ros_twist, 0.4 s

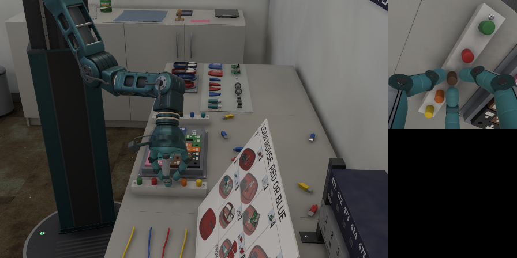R 491 258 48, -1 0 -100, -96 29 1, 22, tips 0 -19 153, 17 10 152, -17 10 152. Base. Camera 1399 95 687, -85 22 -47, 24 97 0

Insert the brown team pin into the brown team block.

twist: {linear: {x: 0.000, y: 0.000, z: -0.007}, angular: {x: 0.00, y: 0.00, z: 0.00}}
gripper: {position: 0.007}
thumb: {thumb_x: 0.000, thumb_y: 0.016, thumb_z: 0.000}
index: {index_x: -0.014, index_y: -0.008, index_z: 0.000}
middle: {middle_x: 0.012, middle_y: -0.008, middle_z: 0.000}
cmd_vel: {linear: {x: 0.000, y: 0.000}, angular: {z: 0.000}}
